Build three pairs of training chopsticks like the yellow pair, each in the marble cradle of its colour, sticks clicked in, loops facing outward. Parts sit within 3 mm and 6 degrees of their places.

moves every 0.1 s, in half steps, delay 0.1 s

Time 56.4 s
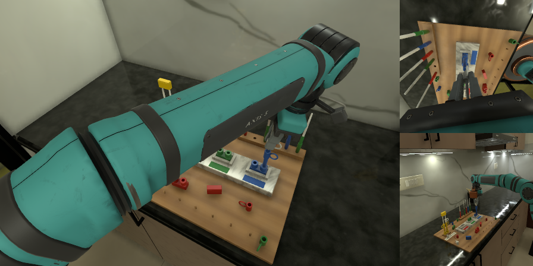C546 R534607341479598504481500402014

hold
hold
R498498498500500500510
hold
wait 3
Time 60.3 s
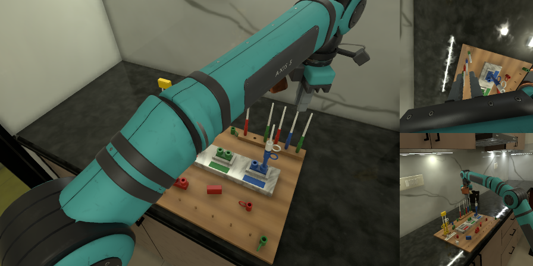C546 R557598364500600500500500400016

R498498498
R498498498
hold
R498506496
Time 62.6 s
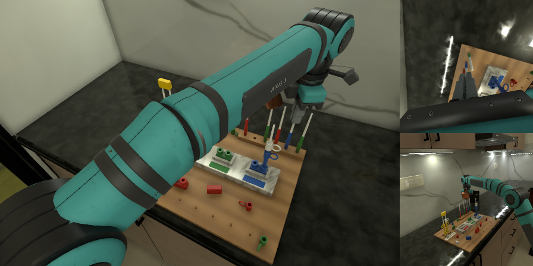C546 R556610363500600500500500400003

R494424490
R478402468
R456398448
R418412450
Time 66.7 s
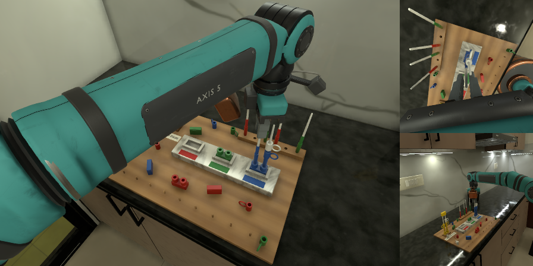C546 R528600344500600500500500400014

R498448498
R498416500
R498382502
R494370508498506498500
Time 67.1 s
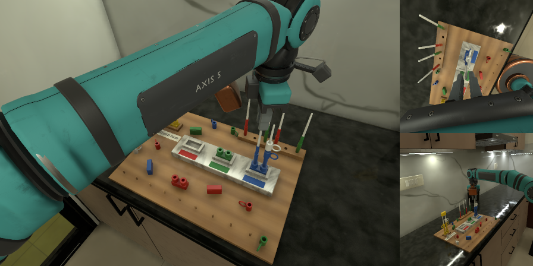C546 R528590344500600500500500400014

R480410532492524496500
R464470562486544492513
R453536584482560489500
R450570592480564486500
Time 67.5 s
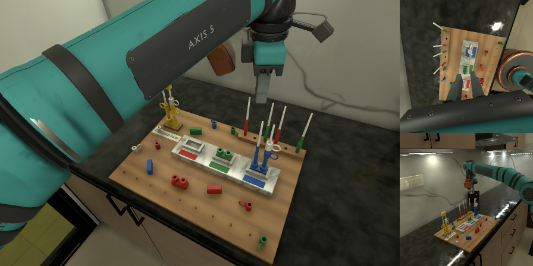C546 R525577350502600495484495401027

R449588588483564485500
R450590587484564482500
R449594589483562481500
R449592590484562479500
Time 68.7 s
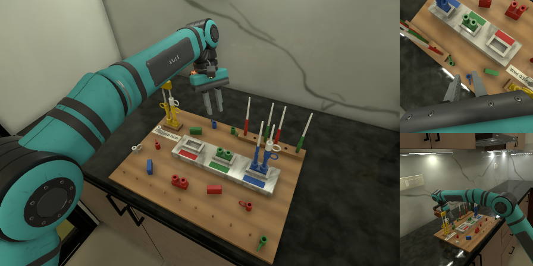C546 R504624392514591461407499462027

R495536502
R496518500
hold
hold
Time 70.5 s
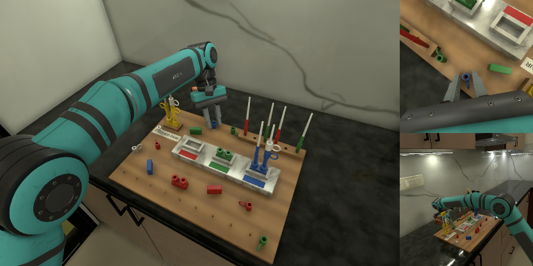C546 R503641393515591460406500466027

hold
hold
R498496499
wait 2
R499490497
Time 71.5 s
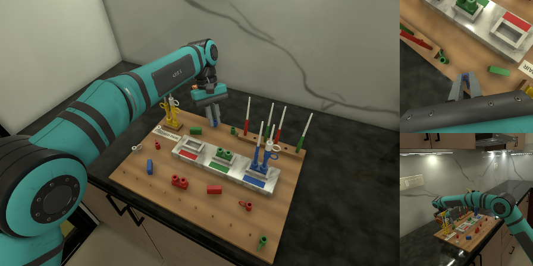C546 R503637392515591461407500464014

R530386435502474501500
R538382421502468501500
R541380415502466501500
R542380414502464501500
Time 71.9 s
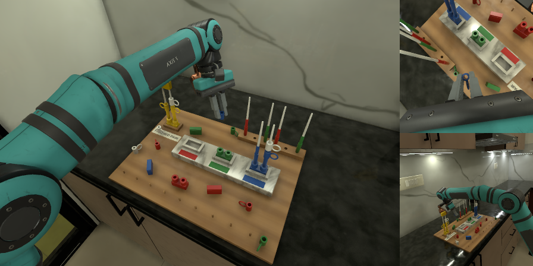C546 R509618381520592465413500450014

R543380414501464498500
R543382413501464498500
R542382414500464497500
R542380412498464499500
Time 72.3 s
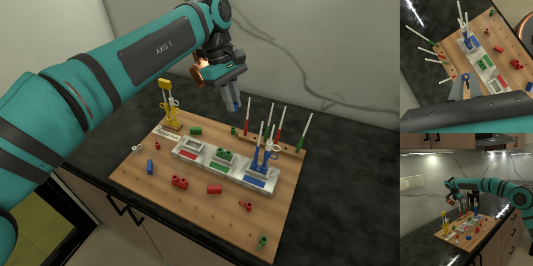C546 R517598366527592471426500432014

R543382413497464497500
R543386411497464497500
R542402413497464497500
R533460431498472497500
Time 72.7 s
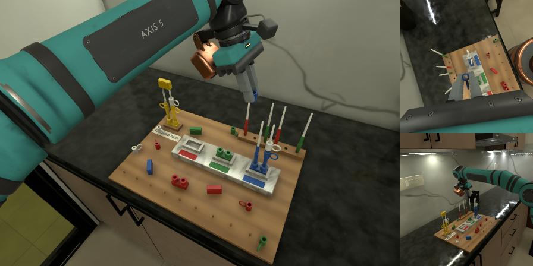C546 R524581353532591476441500420014

R523526454498482497500
R508564479
R502562492499496498500
R497536495
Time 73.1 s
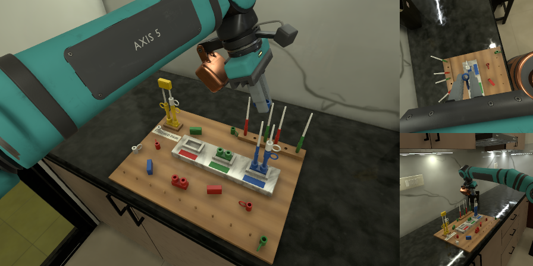C546 R529582344537591479452500412014

R496518497
hold
R497500499
hold
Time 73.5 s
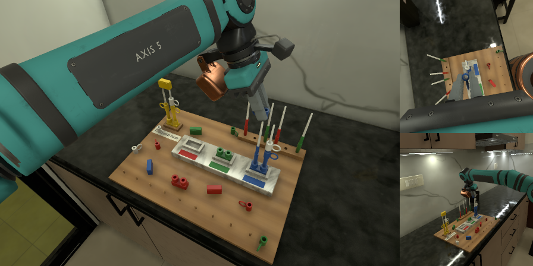C546 R529586344537591480453500412014

hold
R497502499
R496508497
R496524497
R496540497
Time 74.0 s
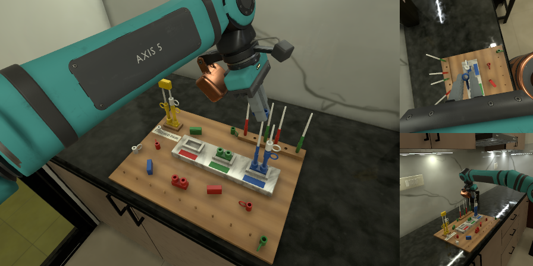C546 R529587344537591480453500412014

R497564499
R499582498
R497590499
R497584499
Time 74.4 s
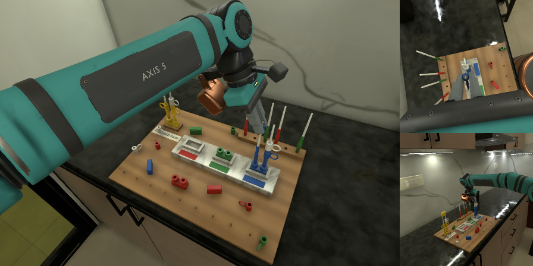C546 R529598344537590480453500412014

R497570499
R497558499
R499546498
R497540499
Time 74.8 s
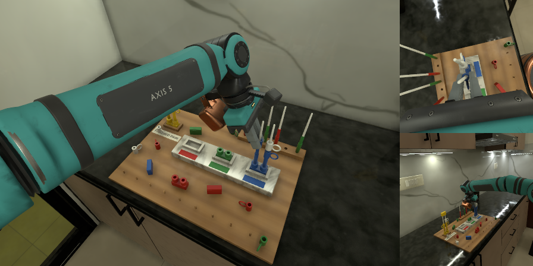C546 R529611344537591480453500412014

R497530499
R497522499
hold
R499502498
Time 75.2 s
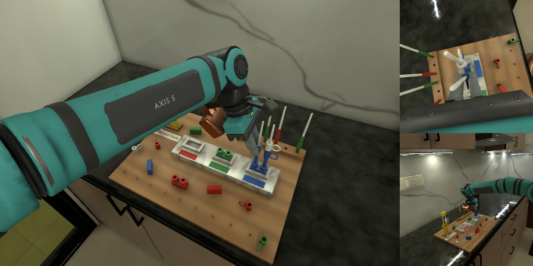C546 R529617344537591480453500412014

hold
hold
R497496499502500499510
hold
hold
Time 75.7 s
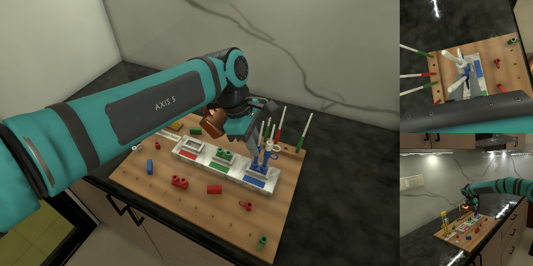C546 R529617344537591480453500412014

R496498497500500500500
hold
hold
R499496498
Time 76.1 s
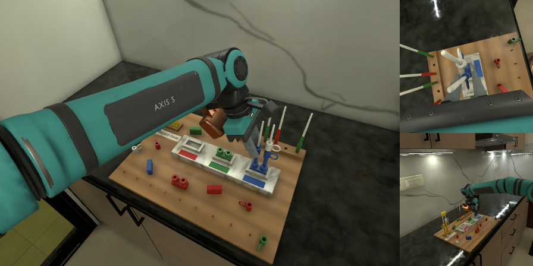C546 R528617344537591480453500412024

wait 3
R497490499
R497480499
R497452499
R497422499
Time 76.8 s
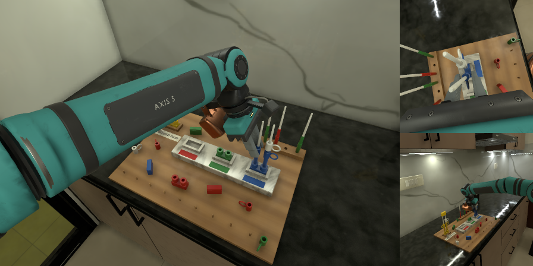C546 R529616344537591480453500412024

R497388499
R499368498
R499356498
R502354499
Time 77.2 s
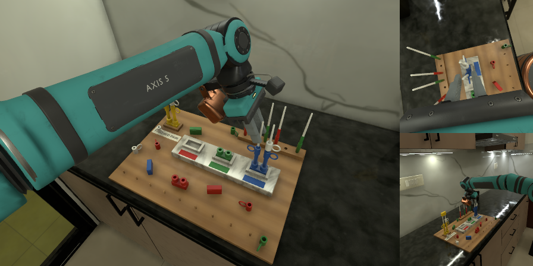C546 R529600344537591480453500412024

R512360505500496504500
R529378512499488512492
R561430526501476524500
R589484538504466534500
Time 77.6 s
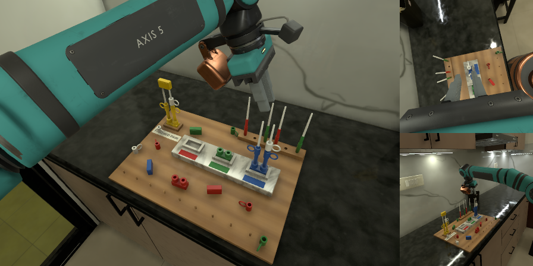C546 R530579344536591481454500411024

R608530547507460539500
R612548548509458539500
R608554547512458536500
R599560543513458534500
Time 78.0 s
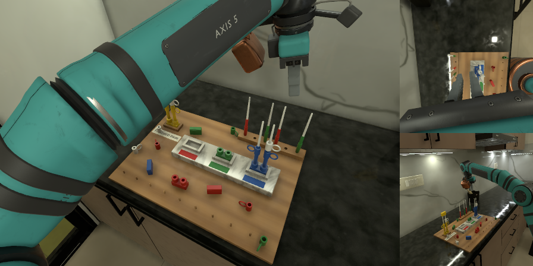C546 R547577352518598490476495403016

R579572534511466526500
R555580524508476519500
R527572512
R510556504502494504500
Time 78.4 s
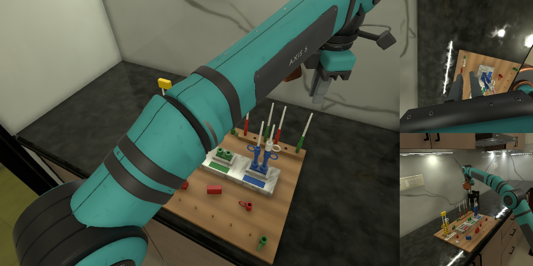C546 R561587358503600498496498400016

R502534500
R500518498
hold
hold
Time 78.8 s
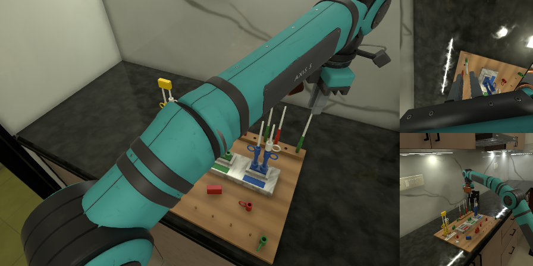C546 R564597360499600500500500400016

hold
R496506498
R496516498
R496532498
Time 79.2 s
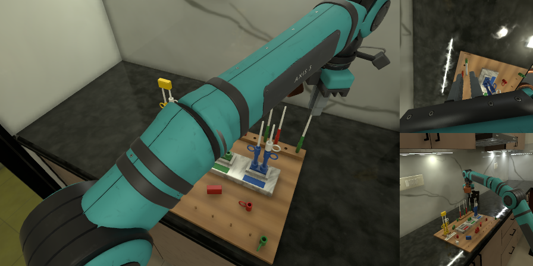C546 R564598359500600500500500400016

R496544498
R498548498
R498542498
R498528498
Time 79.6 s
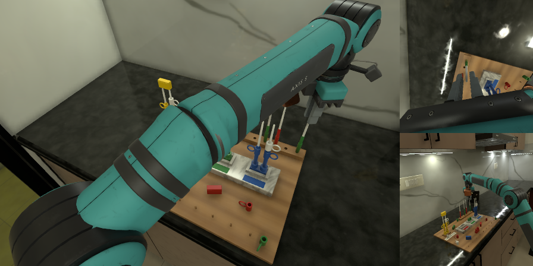C546 R564605359500600500500500400016

R498516498
hold
hold
hold
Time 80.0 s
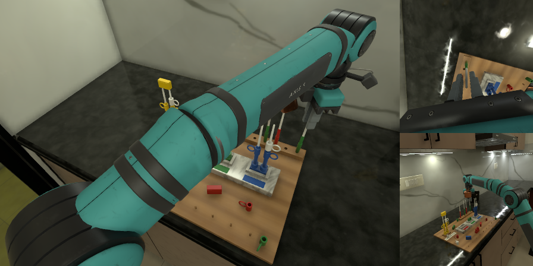C546 R564610359499600500500500400016

R496496498502500498484
hold
hold
hold
hold
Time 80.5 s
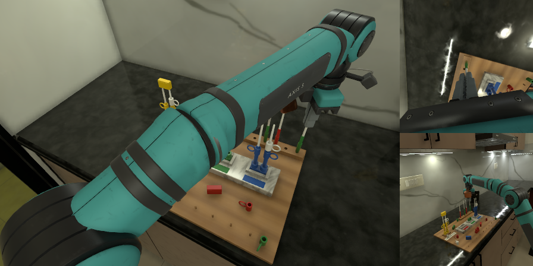C546 R563609359500600501500501400004

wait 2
R498490498
R498478498
R496452498
R488424498
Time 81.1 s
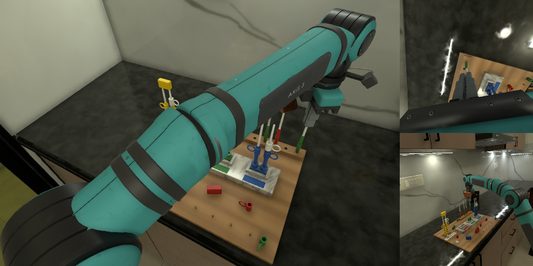C546 R564609359500600500500500400003

R460406494
R428404492
R392420486
R370442484
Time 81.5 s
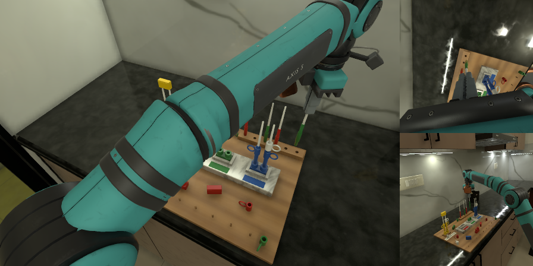C546 R560597359500600500500500400003

R358460482
R356466482
R356468482
R362476484500500502500
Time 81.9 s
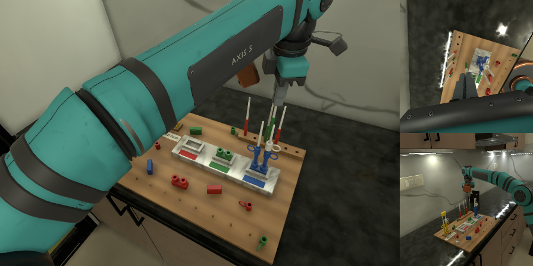C546 R536587356501600500500500400003

R380502486
R408530488
R444548492
R470548494
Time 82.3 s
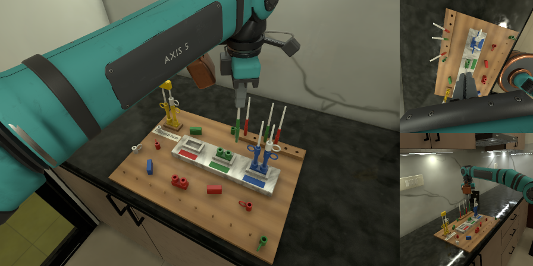C546 R515587354500600500500500400003

R488534498
R496518498
hold
hold
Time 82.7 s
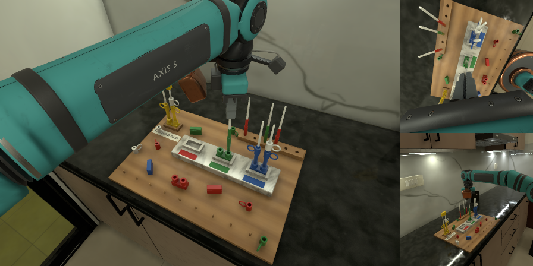C546 R511594353500600500500500400003

hold
R496500498
R496506498
R496512498
R498516498
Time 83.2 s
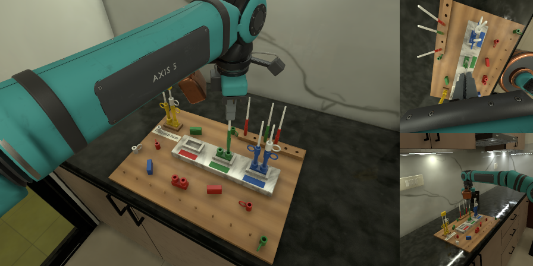C546 R511595353500600500500500400003

R498518498
R498520498
R498522500
R498528500
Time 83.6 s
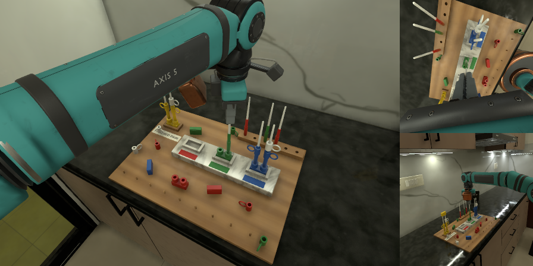C546 R511598353500600500500500400004

R498526500
R498526500
R498514500
R498504500
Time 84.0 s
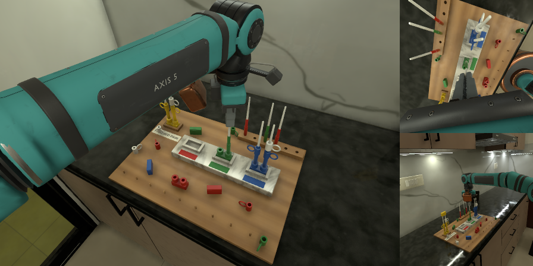C546 R511600353500600500500500400004

R498500500
R498496500500498500500
hold
hold
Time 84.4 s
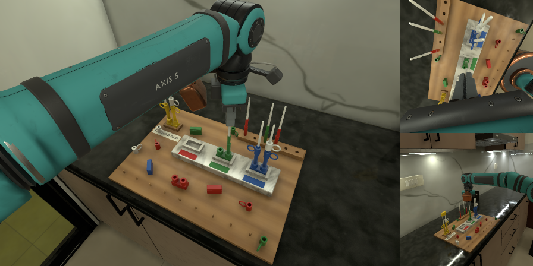C546 R511600353500600500500500400004

hold
R498496498500500500510
hold
hold
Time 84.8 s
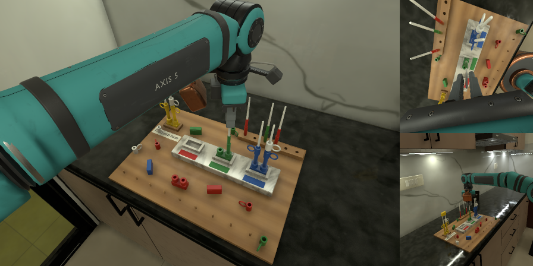C546 R511600353500600500501500400014

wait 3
R498490498
R498478498
R498450498
R496420498
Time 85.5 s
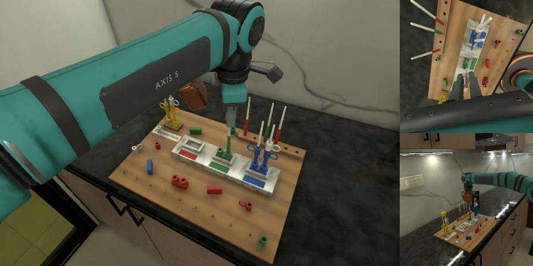C546 R511599353500600500501500400014

R498386500500502498500
R498374506498506498500
R504418526492524492500
R508482550486544488513
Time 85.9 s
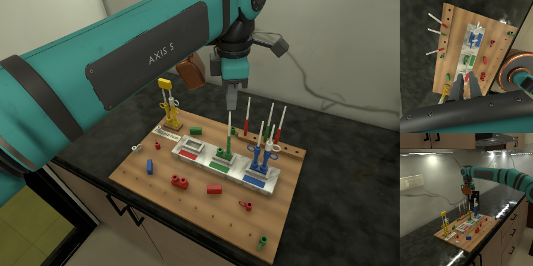C546 R511585353500600500500500400014

R512552568481560483500
R512588573480564480500
R512606569481564477500
R511610568483562474500
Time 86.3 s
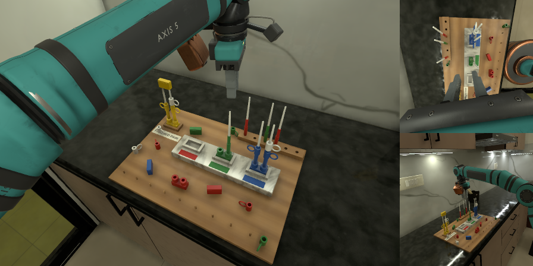C546 R513585363507599489470492405027

R512610569486562471500
R513610568488560470500
R512612567488558469500
R511612559491552471500
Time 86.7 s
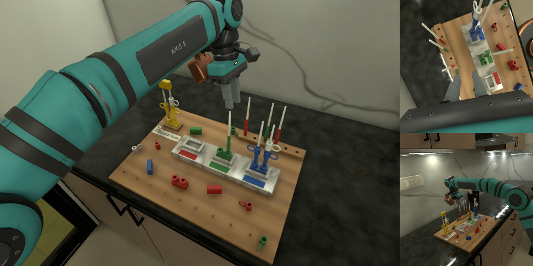C546 R516605375516596475436491424027

R507610547493540476500
R504602529496526483500
R501584516498514489500
R497562508
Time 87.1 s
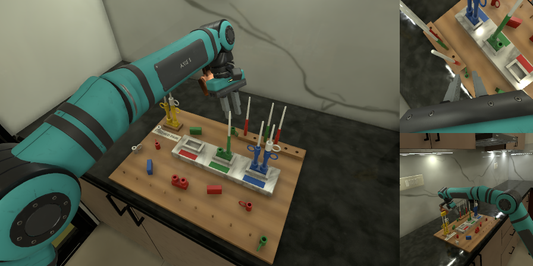C546 R518624384522591465417498444027

R497536501501502498500
R498518499
hold
hold
